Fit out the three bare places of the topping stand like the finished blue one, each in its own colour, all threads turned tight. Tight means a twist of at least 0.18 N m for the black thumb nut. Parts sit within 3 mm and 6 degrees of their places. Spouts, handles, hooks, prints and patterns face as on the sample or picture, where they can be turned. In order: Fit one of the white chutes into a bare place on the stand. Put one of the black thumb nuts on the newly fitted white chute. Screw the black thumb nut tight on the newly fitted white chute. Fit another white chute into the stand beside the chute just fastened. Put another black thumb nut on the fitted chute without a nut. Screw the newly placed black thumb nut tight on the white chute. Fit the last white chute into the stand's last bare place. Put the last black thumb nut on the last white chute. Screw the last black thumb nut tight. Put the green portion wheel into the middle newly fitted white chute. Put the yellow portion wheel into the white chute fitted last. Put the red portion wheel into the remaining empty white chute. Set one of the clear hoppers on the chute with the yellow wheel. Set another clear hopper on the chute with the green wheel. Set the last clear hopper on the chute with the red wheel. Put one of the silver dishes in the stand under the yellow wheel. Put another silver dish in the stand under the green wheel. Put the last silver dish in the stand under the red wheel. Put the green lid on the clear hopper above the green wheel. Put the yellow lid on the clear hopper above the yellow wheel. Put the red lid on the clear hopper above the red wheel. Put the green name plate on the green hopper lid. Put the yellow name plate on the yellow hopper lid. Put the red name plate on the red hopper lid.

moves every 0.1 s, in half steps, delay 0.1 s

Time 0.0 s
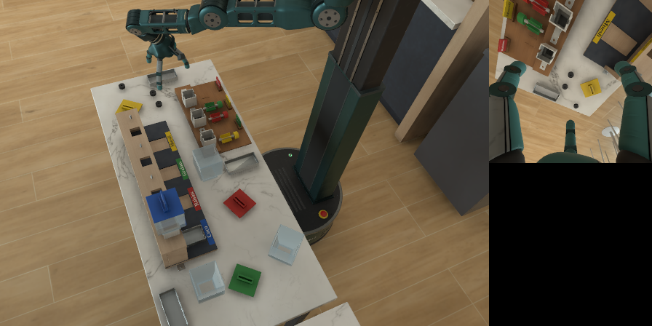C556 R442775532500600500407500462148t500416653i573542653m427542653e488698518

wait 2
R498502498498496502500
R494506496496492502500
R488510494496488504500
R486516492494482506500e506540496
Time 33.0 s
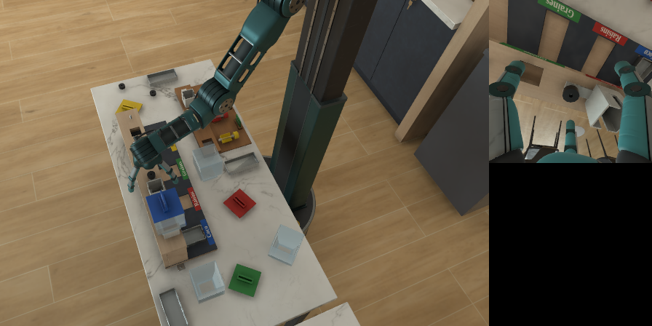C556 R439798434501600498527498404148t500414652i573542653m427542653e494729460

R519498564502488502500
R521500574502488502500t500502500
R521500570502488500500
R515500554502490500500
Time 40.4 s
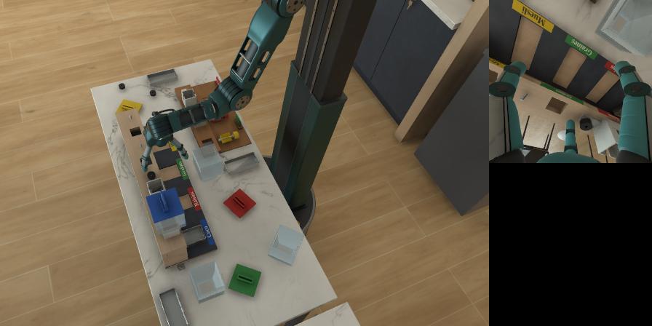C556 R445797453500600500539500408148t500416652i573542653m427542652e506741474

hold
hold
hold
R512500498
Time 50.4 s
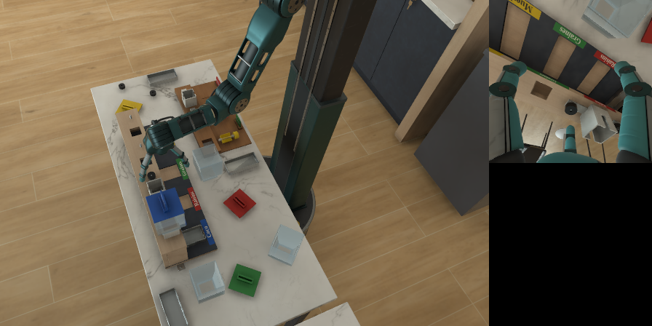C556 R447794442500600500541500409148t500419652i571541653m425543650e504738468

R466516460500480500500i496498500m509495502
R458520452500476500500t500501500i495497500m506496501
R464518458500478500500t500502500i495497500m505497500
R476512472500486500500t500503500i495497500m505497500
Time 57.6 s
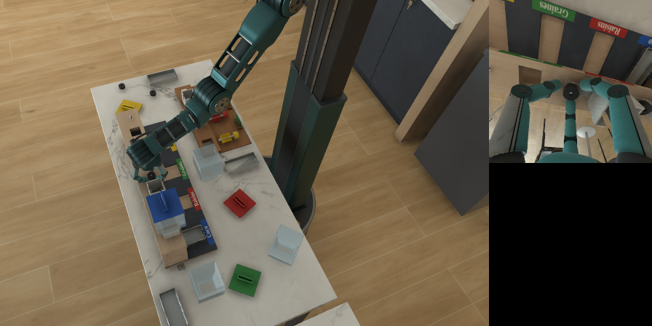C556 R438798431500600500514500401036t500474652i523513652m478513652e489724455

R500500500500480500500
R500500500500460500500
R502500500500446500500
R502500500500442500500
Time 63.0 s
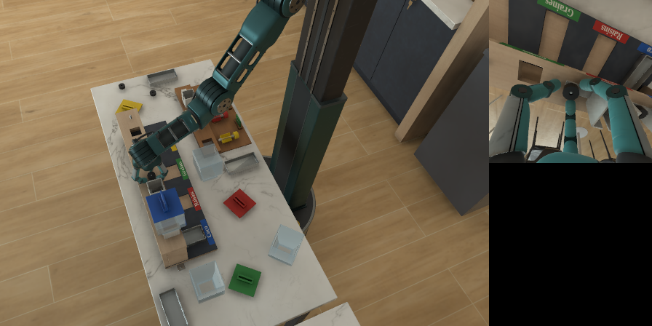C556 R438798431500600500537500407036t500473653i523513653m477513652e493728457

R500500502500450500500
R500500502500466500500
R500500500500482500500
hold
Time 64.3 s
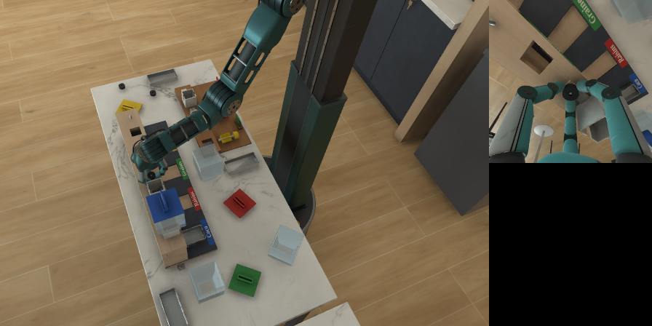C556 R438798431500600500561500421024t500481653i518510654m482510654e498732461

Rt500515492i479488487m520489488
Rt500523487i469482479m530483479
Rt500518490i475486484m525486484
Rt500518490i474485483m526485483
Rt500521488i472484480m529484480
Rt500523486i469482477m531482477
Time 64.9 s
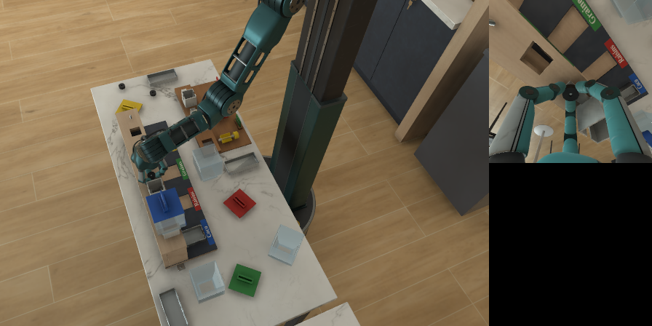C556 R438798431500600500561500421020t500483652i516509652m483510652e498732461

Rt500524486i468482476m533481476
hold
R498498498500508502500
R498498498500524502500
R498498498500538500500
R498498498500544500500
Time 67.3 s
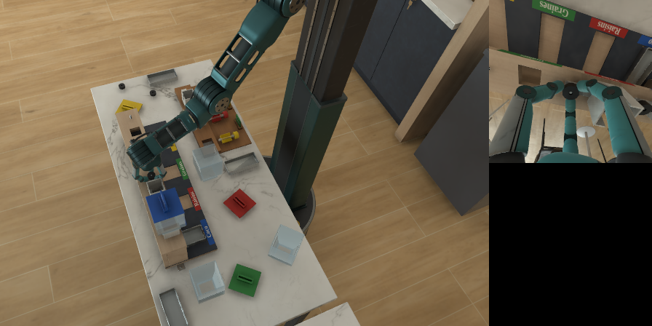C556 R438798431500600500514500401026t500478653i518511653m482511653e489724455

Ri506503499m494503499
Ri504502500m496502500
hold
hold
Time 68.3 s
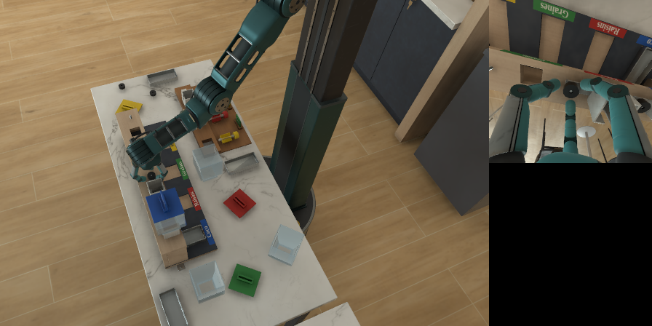C556 R438795431500600500514500401046t500468653i527515652m473515652e490725456

R512468530500482500500t500485500i513508500m487508500
R523484560500478500500
R535500588500478500500
R541512602500486498500
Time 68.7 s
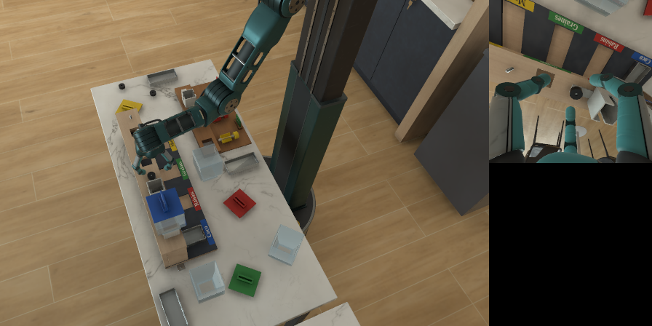C556 R443791443500600500528500404074t500454653i539523652m461523652e500736467

R543516606500492500500
R541518604502496500500
R541520602502496500500
R541520602500496500500
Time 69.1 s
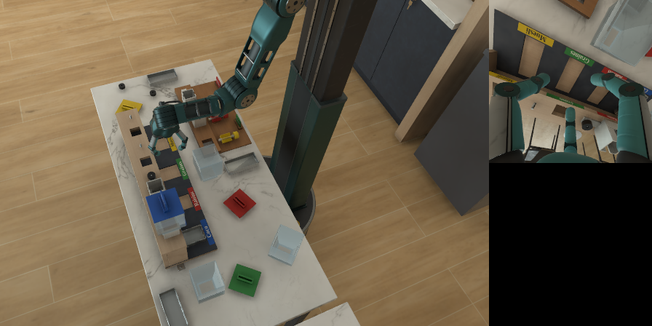C556 R453795468500600500533500406075t500454653i540523652m460523652e514745482

R541520602500496500500
R541520604
R541520604502496500500
R541520602502496500500
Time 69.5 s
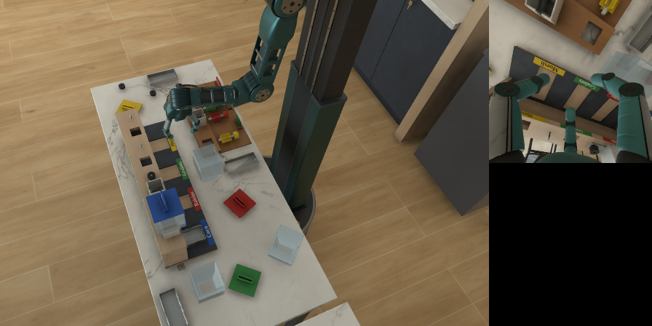C556 R462799490500600500536500407075t500454653i540523652m460523652e529748492

R541520602502496500500
R541520598
R539520594502496500500
R531522576
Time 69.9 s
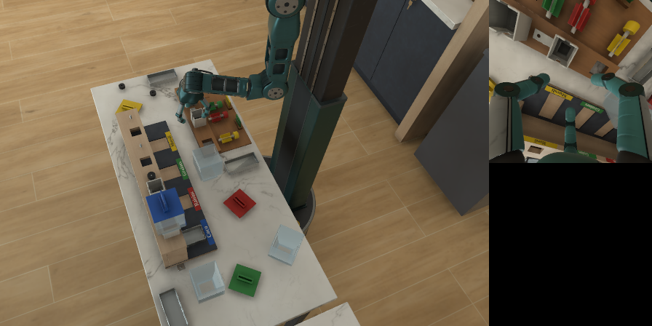C556 R469803509501600500538499407075t500454653i540523652m460523652e541748494

R521524558502498502500
R512528532
R504528514
R502518504
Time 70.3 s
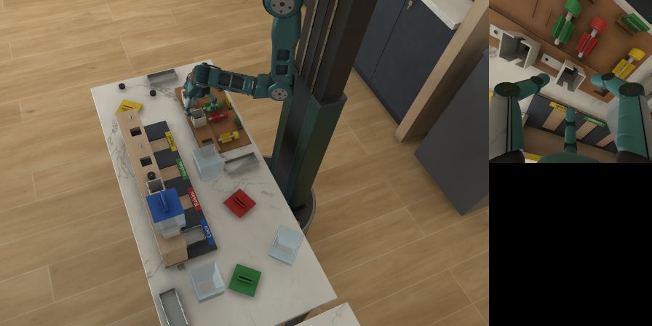C556 R472809517500600500539500408075t500454653i540523652m460523652e545747492

hold
R500500500
hold
R498502498
R498518498
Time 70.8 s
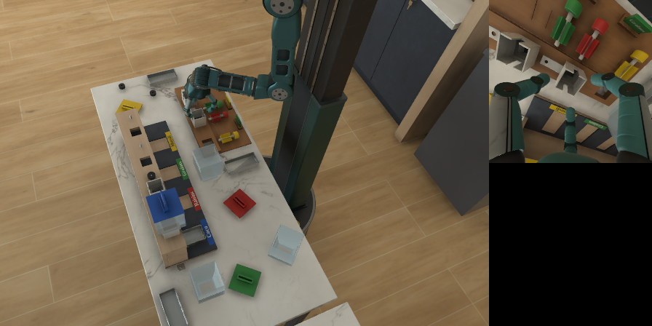C556 R472809517500600500539501408075t500454653i540523652m460523652e545747492

R498534496
R498542496
R498542498498500500500
R500534500
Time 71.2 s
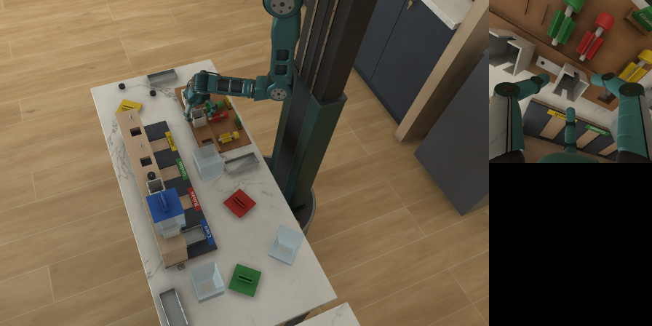C556 R472819517500600500539500408075t500454653i540523652m460523652e543748493

R500522500500500500500
R500512500
hold
hold
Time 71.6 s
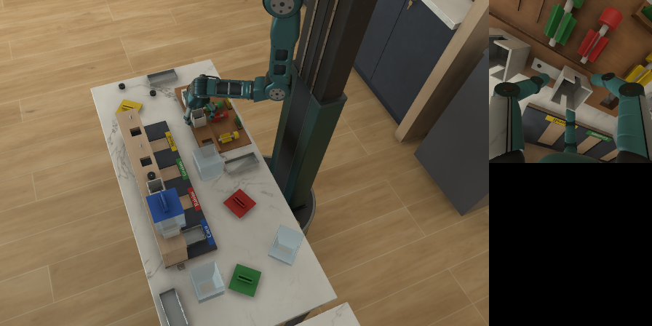C556 R472821517500600500539500408075t500454653i540523652m460523652e543748493

hold
Rt500505500i496498500m504498500
hold
Rt500506500i496498500m504498500
Rt500506500i496498500m504498500
Rt500506500i496498500m504498500
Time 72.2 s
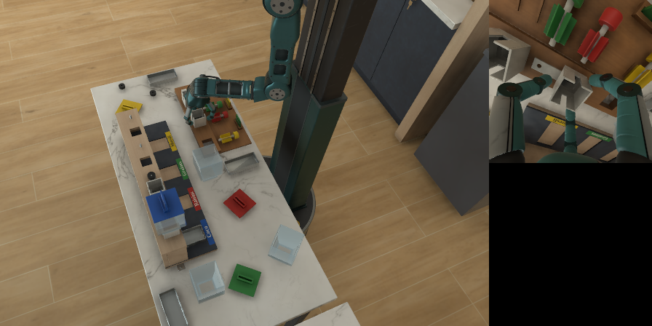C556 R472821517500600500539500408066t500459653i536521652m464521652e543748493

Rt500506500i496498500m504498500
Rt500506500i496498500m504498500
Rt500506500i496498500m504498500
Rt500503500i499500500m501500500
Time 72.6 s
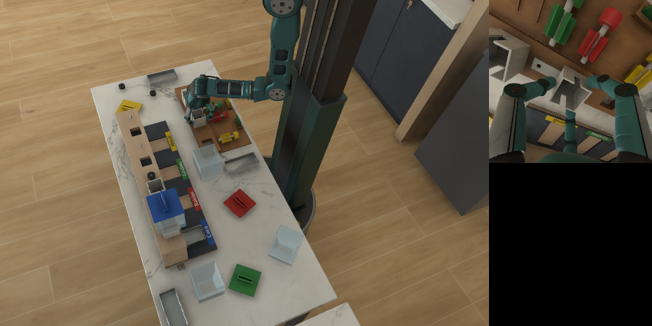C556 R472821517500600500539500408056t500466653i533519652m468519652e543748493

Rt500506498i493496498m507496498
Rt500511496i485491495m515492495
Rt500515494i479488492m521488492
hold
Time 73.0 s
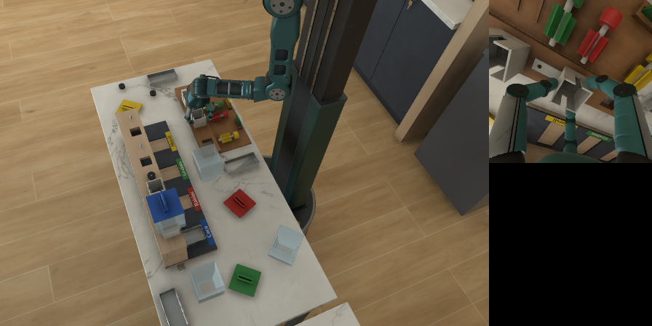C556 R472821517500600500539500408051t500470652i531518652m469518652e543748493

Rm519489493
hold
hold
R500482500i480489493
R500462500
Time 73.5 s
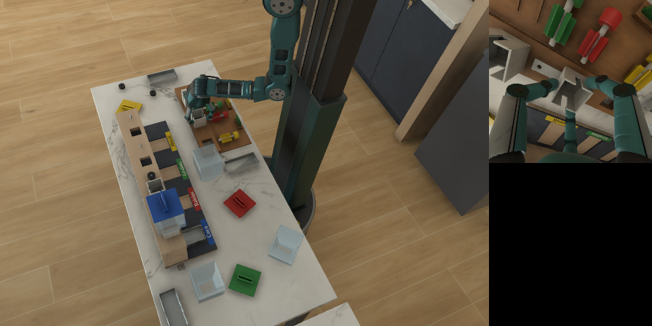C556 R472818517500600500539500408051t500470652i531518652m469518652e543748493

R496450492
R488444480
R472444456i480490493m520490493
R457446432i480490493m520490493
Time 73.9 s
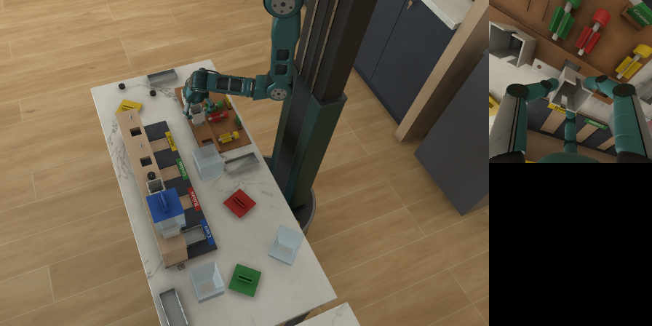C556 R469808512500600500539500408051t500470652i531518652m469518652e542748493

R449452417i480490493m520490493
R447456411i480490493m520490493
R445458409498498498500i480490493m520490493
R445458411i480490493m520490493
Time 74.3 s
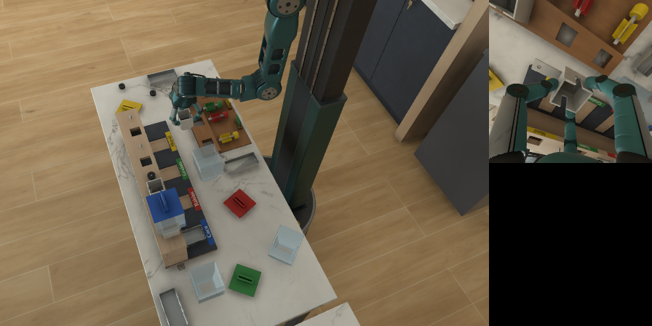C556 R458798494500600500539500408051t500470652i531518652m470518652e529748492

R445458409i480490493m520490493
R447458409i480490493m520491493
R447456409i480491493m520491493
R445458409i480491493m520491493
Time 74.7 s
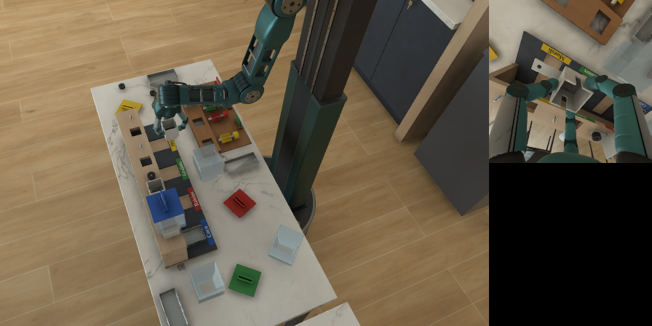C556 R447789474500600500540500408051t500470652i531518652m470518652e513744484

R445460411i480491493m520491493
R447462413i480491493m520491493
R453472422i480491492m520491492
R461484432i480491492m520491492
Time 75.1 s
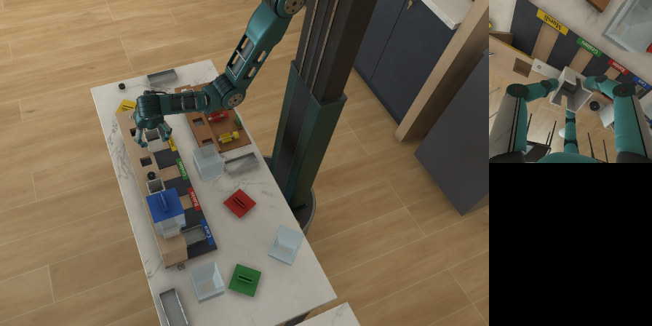C556 R436782456501600500540500408051t500470652i531518652m470518652e498737472

R470502452498500500500i479491493m520491493
R480514468i479491493m520491493
R490520486i479491493m520491493
R498518496i479491493m520492493
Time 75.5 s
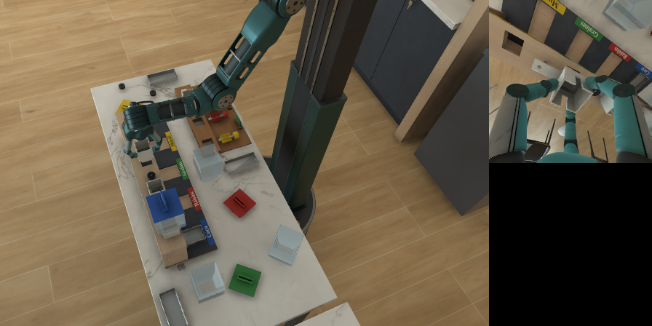C556 R431784448501600499540499408051t500470652i531518652m470518652e493732467

R500512500t500512496i479491492m520492493
Ri479491492m520492493
Ri479491492m521492493
Ri479492493m521492493
Ri479492493m521492493
R500504502i479492492m521492493
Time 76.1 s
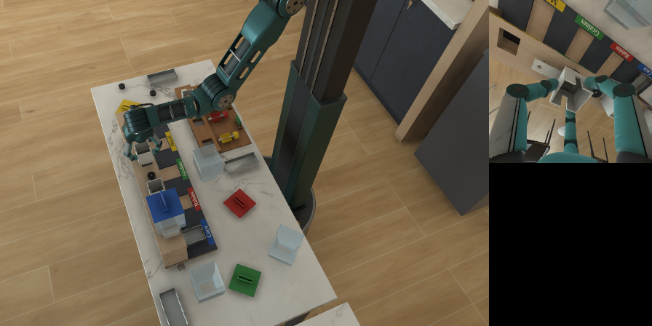C556 R431785448501600499540499408051t500470652i531518652m470518652e493732467

R500508502i479492492m521492493
R500506502i479492492m521492493
R500504502i479492493m521492493
Ri479492493m521492493
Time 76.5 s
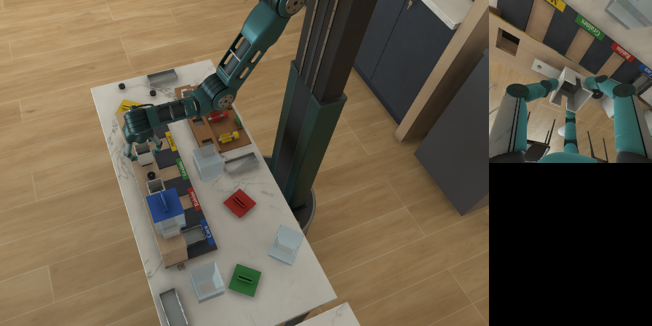C556 R431787448501600499540499408051t500470652i530518652m470518652e493732468

Ri479492492m521492492
Ri479492492m521492492
Ri479492492m521493492
Ri479492492m521493492
R502500500i479492492m521493493
R502502500i478492492m521493493
R502506500i478492492m521493493
R502510500i478493492m521493492
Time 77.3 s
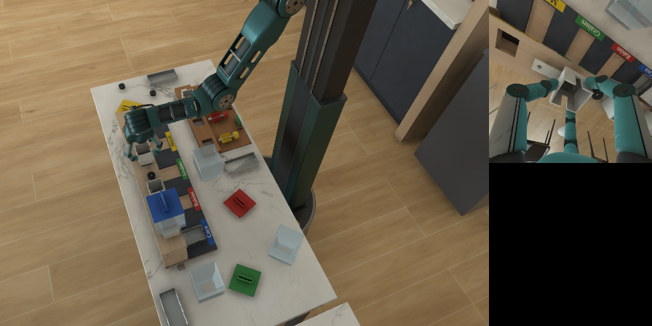C556 R431787448501600499540499408050t500470652i530518652m470518652e494733468

R502516500i478493492m521493492
R500520500i478493492m521493492
R500522500i478493492m522493493
R500518500i478493492m522493493
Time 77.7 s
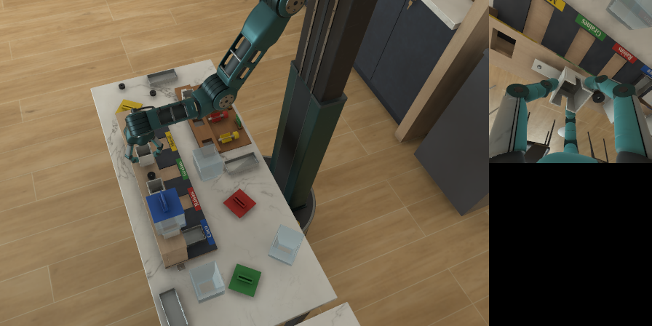C556 R431791448501600499540499408050t500470652i530518652m470518652e494733468

R500510500i478493492m522493493
Ri478493492m522493492
Ri478493492m522493492
Rt500511496i478493492m522493492
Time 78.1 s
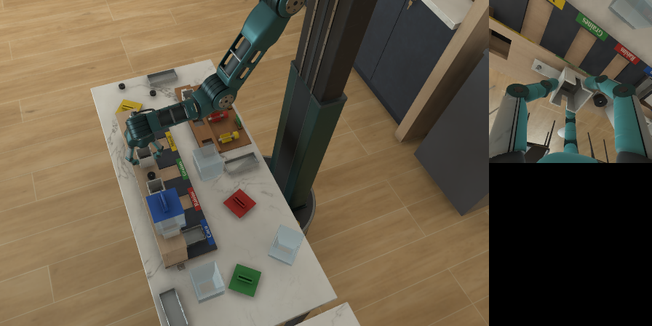C556 R431793448501600499540499408052t500469652i531518652m469518652e494733468

Rt500509497i483494494m516494495
Rt500503499i494498499m506498499
Rt500499500i501500500m499500500
Rt500499500
Rt500498500i501501500m499501500
Rt500498500i502501500m499501500
Rt500493500i505503500m495503500
Rt500489500i507504500m491505500
Ri505503500m493504500
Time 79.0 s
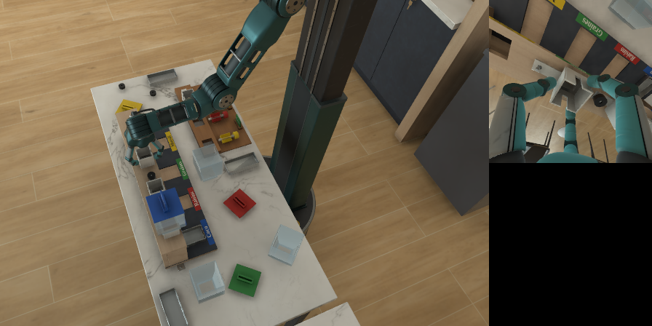C556 R431793448501600499540499408065t500461652i536521652m464521652e494733468

Ri502501500m498501500
hold
hold
R500484500
R500468500
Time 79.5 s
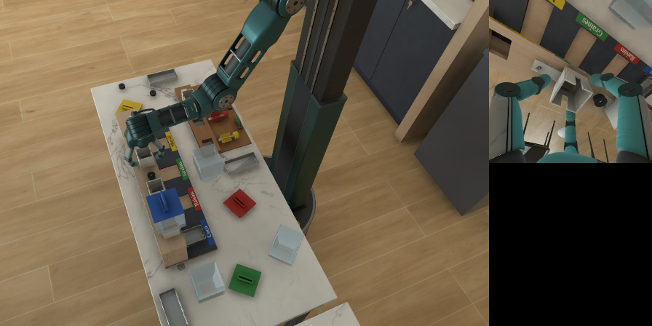C556 R431792448501600499540499408072t500456652i538522652m461522652e494733468

R500462500
R500466502
R500478502
R500492500
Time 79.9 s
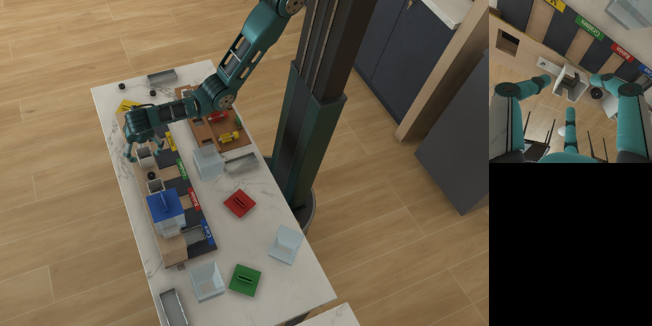C556 R431785448501600499540499408072t500456652i538522652m461522652e494733468

hold
hold
R496492518500498500500t500502500i498499500m502499500
R492486542t500508500i493496500m507496500
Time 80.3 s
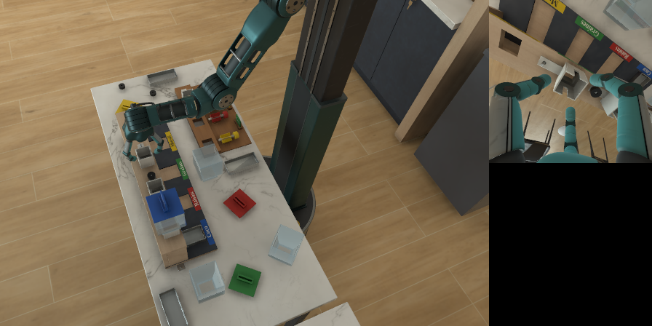C556 R431784451501600499540499409070t500457652i538522652m462522652e494733468

R485484572500496500500t500511500i490494500m510494500
R479482592500494500500t500511500i490494500m510494500
R477482606500494500500t500502500i497498500m503498500
R477482610500494500500t500507498i491495497m509495497
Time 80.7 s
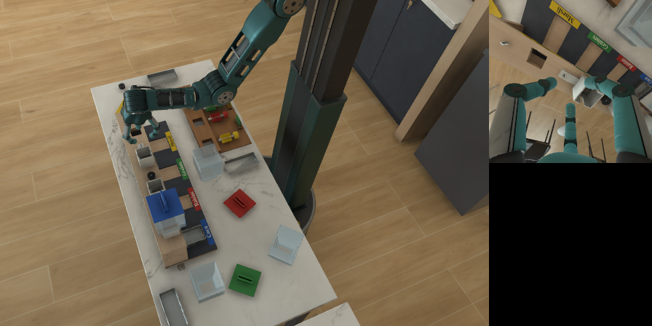C556 R427780468501600499543498410049t500468652i528516652m471517652e494736477

R477482608500494500500t500502500i498499500m502499500
R477482608500494500500t500505499i493496498m506496498
R475482610502494500500t500499502i501501502m499501502
R475482610502494502500t500502500i497498500m503498500
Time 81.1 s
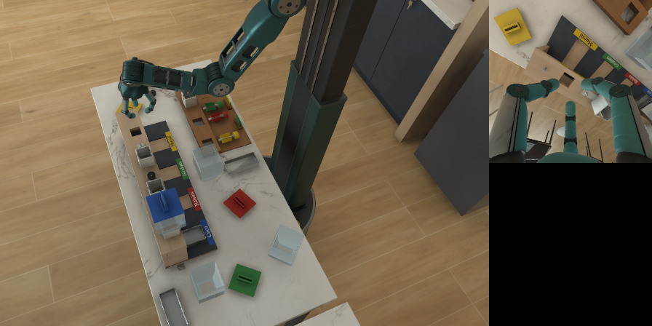C556 R421776494501600499548498412041t500471652i524514652m475514652e492736487

R475482610502494502500t500499501i503502501m498501501
R477482608500492500500
R477482608500492500500m498501501
R477482610502494502500
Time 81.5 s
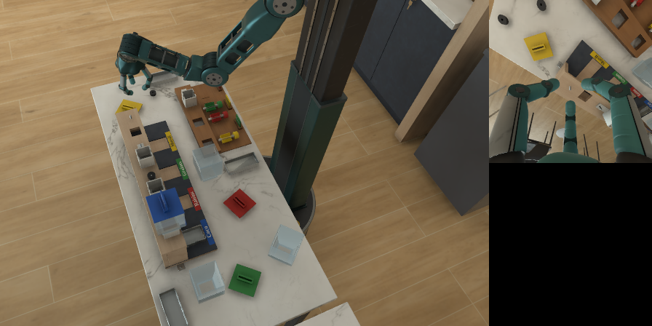C556 R417773514501600498552498415043t500470652i526515652m474515652e488734496

R477484610502494502500
R475482610502494502500
R475482608502494500500
R477482608500494500500
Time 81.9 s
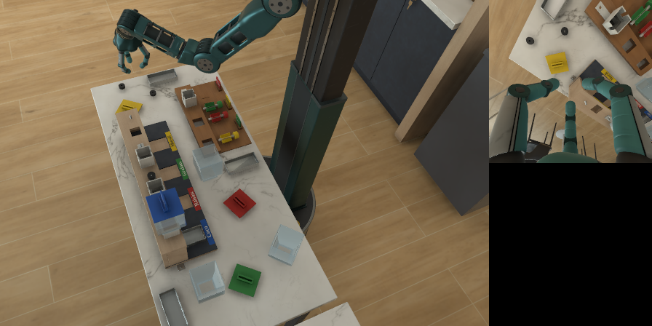C556 R411769541501600499556499417044t500470652i526515652m474515653e482729507

R477482610500494502500
R477482610502494502500
R477482606502494502500
R479482598502494502500
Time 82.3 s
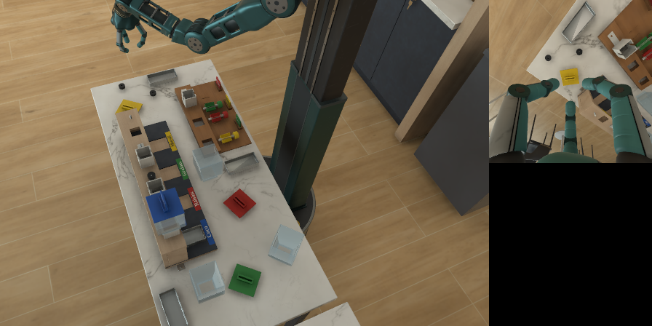C556 R406765564501600499560499420044t500470652i526515652m474515653e476718520

R485486574
R489490552500498502500
R494494526500498500500
hold
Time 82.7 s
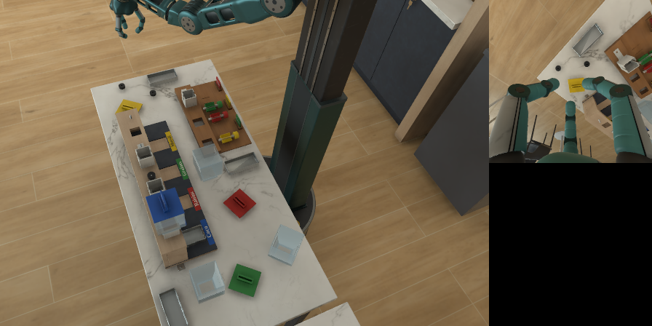C556 R404763574501600499561499421044t500470652i526515652m474515653e472710528

hold
hold
hold
hold
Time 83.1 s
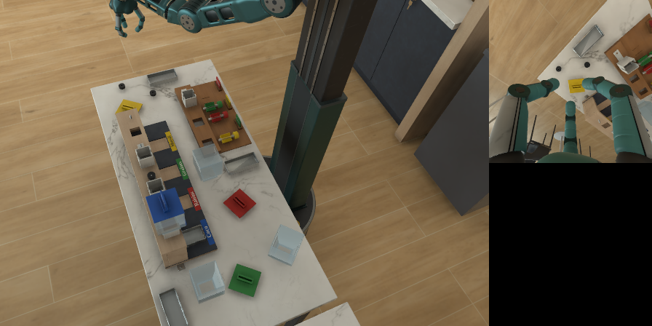C556 R404763573501600500562499421044t500470652i526515652m474515653e472710528

B504500500
B517500500
B532500500
B543500500
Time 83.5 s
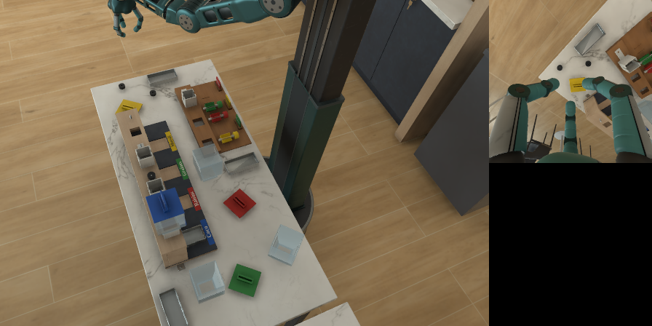C556 R400762572500600499562500421044t500470652i526515652m474515653e466710525

R486508494 B542500500
B533500501
B516500501
hold
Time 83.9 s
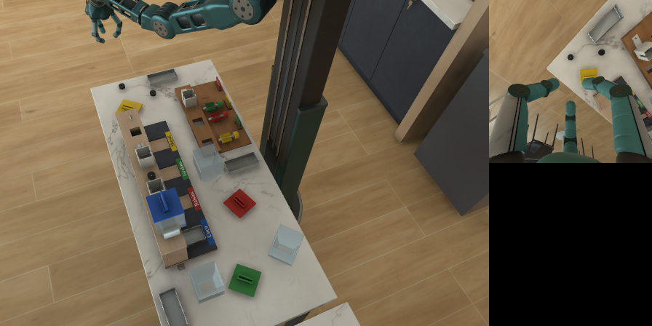C556 R382765564502600500562499421044t500470652i526515652m474515653e453710520

hold
hold
hold
hold
